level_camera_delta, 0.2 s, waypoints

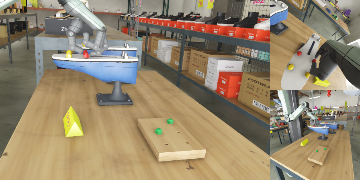R -146 132 778, -14 99 -2, 98 14 14, 8, tips 23 37 128, 23 76 131, 8 52 85, -14 49 75. Base. Camera 297, 2 29 96, 100 -6 0

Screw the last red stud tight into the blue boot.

R501500499500465500501t499500500i500499500m500501503r500499504 B500500500
